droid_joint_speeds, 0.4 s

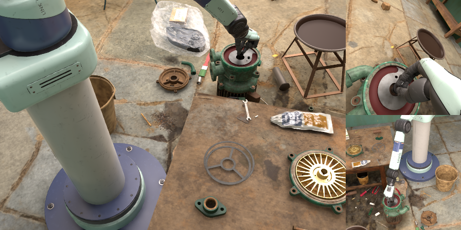R joints 0 114 12 26 5 6 -19, 716 75 329, -4 5 -100, 99 13 -3, 1, tips 16 39 125, 24 54 125, 7 55 125, -10 40 66, -22 39 60. Camera -54 -648 1187, 32 55 -77, 82 -57 -6

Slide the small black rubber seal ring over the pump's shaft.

[-0.05, 0.01, -0.14, 0.01, 0.07, -0.05, 0.18, 0.97, -0.004, 0.000, 0.001, 0.000, 0.003, -0.001, -0.003, 0.003, 0.001, 0.000, 0.000, 0.000, 0.000, 0.000, 0.000]
